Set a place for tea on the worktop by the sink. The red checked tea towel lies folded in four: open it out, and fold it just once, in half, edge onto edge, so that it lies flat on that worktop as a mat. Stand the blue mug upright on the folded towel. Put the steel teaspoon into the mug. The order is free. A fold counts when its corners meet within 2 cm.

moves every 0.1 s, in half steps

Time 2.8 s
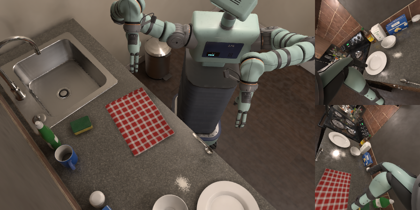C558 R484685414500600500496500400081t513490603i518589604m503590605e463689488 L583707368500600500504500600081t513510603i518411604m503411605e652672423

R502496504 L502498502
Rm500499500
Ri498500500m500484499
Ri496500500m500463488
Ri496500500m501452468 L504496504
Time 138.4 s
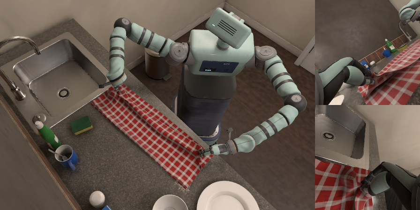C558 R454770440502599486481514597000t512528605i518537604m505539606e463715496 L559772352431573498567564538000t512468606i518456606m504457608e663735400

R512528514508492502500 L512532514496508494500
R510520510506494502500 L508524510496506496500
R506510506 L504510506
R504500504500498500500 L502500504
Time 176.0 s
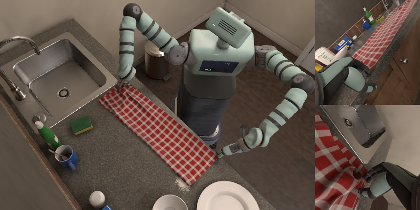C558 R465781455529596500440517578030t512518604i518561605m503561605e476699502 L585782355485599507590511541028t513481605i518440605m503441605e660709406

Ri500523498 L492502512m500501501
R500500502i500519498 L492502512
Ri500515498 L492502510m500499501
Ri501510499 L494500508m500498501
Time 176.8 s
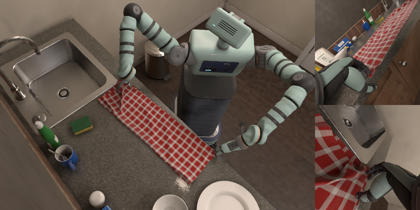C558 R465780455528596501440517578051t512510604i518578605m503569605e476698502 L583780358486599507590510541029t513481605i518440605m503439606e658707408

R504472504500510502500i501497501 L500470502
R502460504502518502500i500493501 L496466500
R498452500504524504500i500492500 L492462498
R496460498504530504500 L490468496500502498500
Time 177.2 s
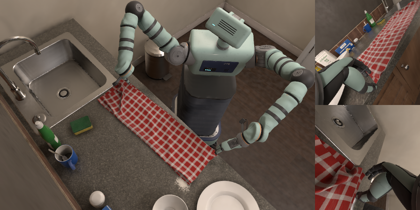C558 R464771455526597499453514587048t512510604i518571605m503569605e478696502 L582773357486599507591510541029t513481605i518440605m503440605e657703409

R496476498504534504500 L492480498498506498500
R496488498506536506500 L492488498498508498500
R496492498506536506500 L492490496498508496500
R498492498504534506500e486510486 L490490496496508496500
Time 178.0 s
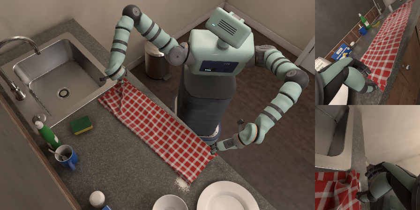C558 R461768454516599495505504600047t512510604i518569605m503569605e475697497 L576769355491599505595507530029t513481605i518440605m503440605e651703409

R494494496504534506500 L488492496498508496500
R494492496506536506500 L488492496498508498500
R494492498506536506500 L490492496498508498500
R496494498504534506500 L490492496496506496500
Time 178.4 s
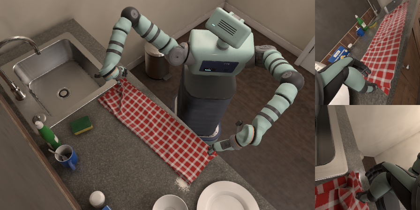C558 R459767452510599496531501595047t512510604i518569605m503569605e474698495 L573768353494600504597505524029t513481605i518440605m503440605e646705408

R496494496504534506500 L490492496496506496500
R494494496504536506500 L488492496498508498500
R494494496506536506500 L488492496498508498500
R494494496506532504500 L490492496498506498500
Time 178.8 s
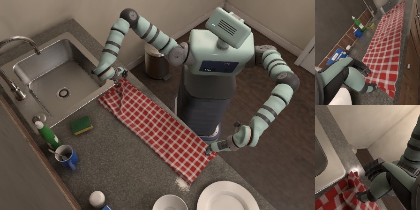C558 R457767451505600498556499583047t512510604i518569605m503569605e472700494 L570767352497600502598503519029t513481605i518440605m503440605e642706407

R496494498504530504500 L492492496498506498500
R496494498502528504500e490514500 L492494498498506498500
R498494498502524504500 L494494500498506498500
R498494500504520504500 L496494500498504498500
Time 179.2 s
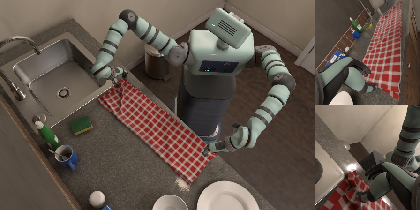C558 R456766450502600500572499570047t512510604i518569605m503569605e471702494 L568766351499600501599501514029t513481605i518440605m503440605e639708406

R498494500502516504500 L496494500498502498500
R500496500500510502500 L498496500498502500500
hold
hold
hold
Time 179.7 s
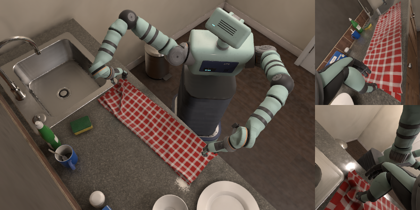C558 R455766450501600500576499565047t512510604i518569605m503569605e471702494 L568766351499600500599501513029t513481605i518440605m503440605e637708406

hold
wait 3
R498506508502500500500 L512506516502492502500
R496516516 L521516529504482506500
R497524520 L527522539506476512500
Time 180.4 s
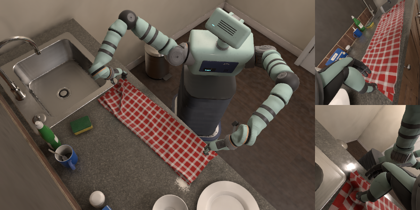C558 R454769452501600501576498565047t512510604i518569605m503569605e470702494 L570769354496600502597504522029t513481605i518440605m503440605e642706407

R495528522502498500500 L531526543508472514500
R495528520502498498500 L529528541510472512500
R494530516502498498500 L523530533508476510500
R496532510 L515532522504486506500
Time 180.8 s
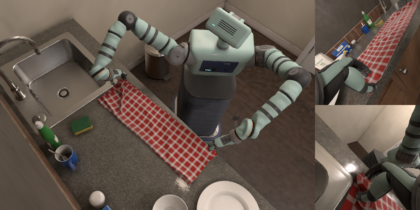C558 R453776456503600503575496566047t512510604i518569605m503569605e469703494 L575776362486599506591510541029t513481605i518440605m503440605e652702410

R500532506 L506534512
R504526502 L504528504
R504518502 L502518502
R502508502 L502508504
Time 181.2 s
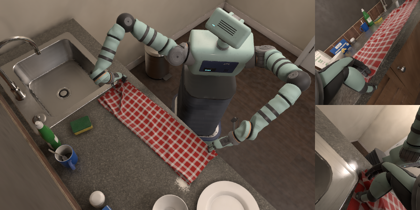C558 R453782456503600503575496566047t512510604i518569605m503569605e468705493 L576782363486599507590510542029t513481605i518440605m503440605e653705408

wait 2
Lm500501500
hold
Rt501500501
R502500502t501494501i500505501m500506501
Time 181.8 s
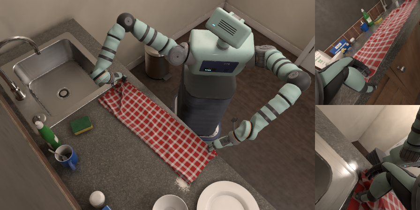C558 R453782456502600503575497566047t512510604i518569605m503569605e468705493 L576782363486599507590510542028t513481605i518440605m503440605e653705408

R506500504t501486500i500511500m500512500
R506500506t501483499i500511500m500512500
R506502506t501483499m500510500
R506500506t501488498m500506500
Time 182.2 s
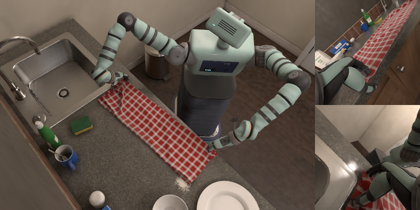C558 R454782457502600503575497566074t513494604i518581605m503581605e468705493 L576782363486599507590510542028t513481605i518440605m503440605e653705408

R506500506m501504499
R506500504t500499500i500497501m501500500
R508498504t500518503i499489501m500494500
R508498506t499506501i500501500m500498500
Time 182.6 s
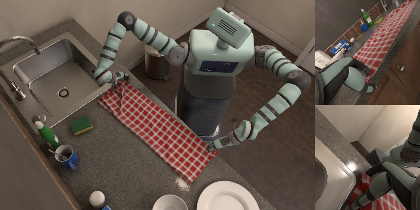C558 R455782457502600503575497566077t513490603i518578606m504582605e469704494 L576782363486599507590510542028t513481605i518440605m503440605e653705408

R508498506t499513503i500496500m500497500
R506500506t501524501i500489500m500493500
Rt501528501i499484500m500491500
Rt501520501i499491500m500494500
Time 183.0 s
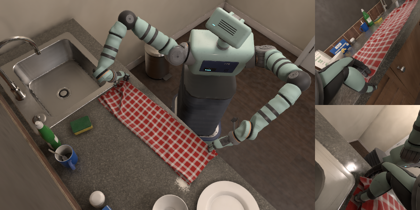C558 R456781458501600502575498566048t512509606i517565606m504573605e469704495 L576782363486599507590510542028t513481605i518440605m503440605e653705408

Rt501511499i500497499m500496500
Rt501504498m500497500
Rt501500499i500502500m500498500
Rt501501499i500499500m500496500
Rt501503500i500497500m500495500
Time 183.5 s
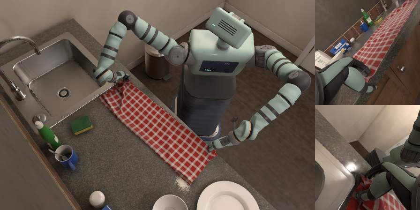C558 R456782458502600502575497566044t512511605i517565606m504570605e469704495 L576782363486599507590510542028t513481605i518440605m503440605e653705408

hold
Rm500496500 Lm500499500
Rm500497500
hold
hold
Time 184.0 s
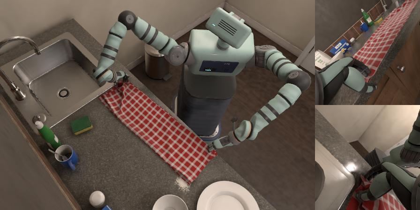C558 R456782458502600502575497566039t512511605i517561605m504565605e469704495 L576782363486599507590510542028t513481605i518440605m503440605e653705408

L504498498
Rt500503500 L510498490
L514498486
Rt501502500 L514498484
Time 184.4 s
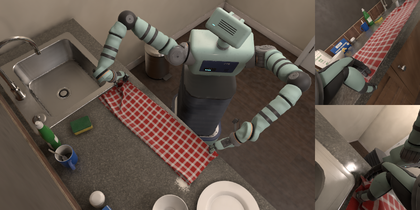C558 R456782458502600502575497566039t512511605i517561605m504564605e469704495 L577782361486599507590510541029t513481605i518440605m503439605e654706407

L514498484
L514498484m500501500
L510498490
hold
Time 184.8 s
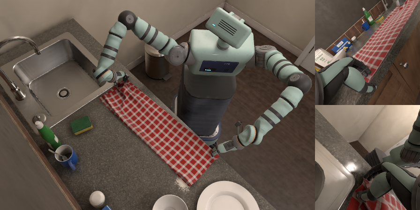C558 R456782458502600502575497566039t512511605i517561605m504564605e469704495 L580782358486599507590510541029t513481605i518440605m504440605e655708407

L502498500
hold
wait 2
L500494504
R502500502 L498490504
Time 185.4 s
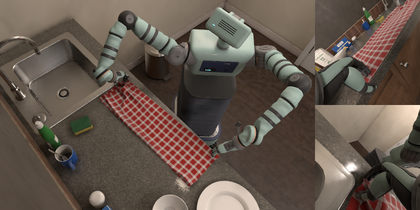C558 R456782458502600502575497566039t512511605i517561605m504564605e469704495 L580782358486599507590510541028t513481605i518440605m504440605e655707407

R502496502 L498484504
R502490502 L500478504
R504472504 L500466504
R506456504t500500499i500505500m500502500e506492510 L498458500500502500500
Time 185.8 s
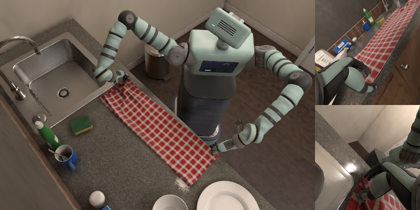C558 R456779458502600503575496566038t513513605i517561605m504564605e470703495 L579777358486599507590510542028t513481605i518440605m504440605e655705408

R508452502t500494500i500510500m500508500 L490456494498508498500
R510458498t500488500i500515500m500513500 L480462491496516494500
R510468496498502502500t500485500i500516500m500515500 L472472485494520490500
R510474494 L469478483492522490500
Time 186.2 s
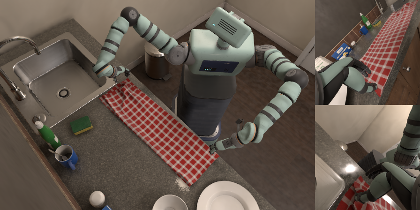C558 R458771457501600502575498566059t513504605i517575606m504576605e473700498 L575770355491599505595507532028t513481605i518440605m504440605e649704408

R512480494 L474480485492522490500
R512482498500502500500 L478484487494520492500
R510484498498502502500 L482486491494516494500
R508488498 L486488492494512496500
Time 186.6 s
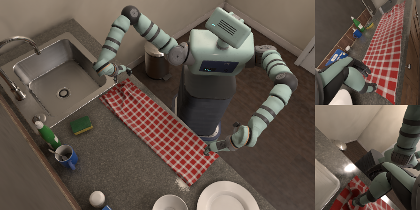C558 R459767456501600502576498565071t513498604i517581606m504581605e474699499 L570767352497600502598502518028t513481605i518440605m504440605e640707407

L494492496496508498500
R502496502
R502496502 L502498502500500500500
hold
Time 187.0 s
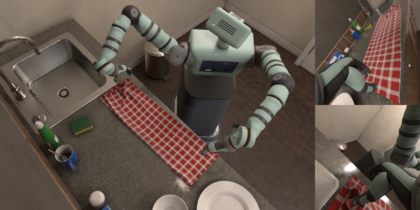C558 R460766456500600501576499565071t513497604i517581605m504581605e474699499 L568766351499600500599501513028t513481605i518440605m504440605e638708406

hold
R512508510
R524520515
R529524517
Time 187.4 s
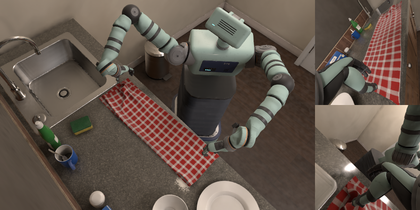C558 R462769457500600501576499565071t513497604i517581605m504581605e474699500 L568766351499600500599501513028t513481605i518440605m504440605e638708406

R529524517
R526522515
R520516513500500498500
R512506508
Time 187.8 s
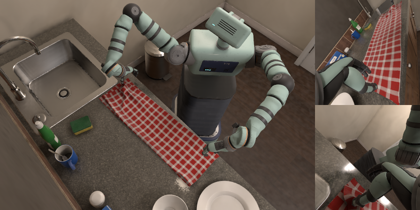C558 R467775460501600501576499565071t513497604i517581605m504581605e475699502 L568766351499600500599501513028t513481605i518440605m504440605e638708406

hold
R502498502
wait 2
R500504500
R498512498
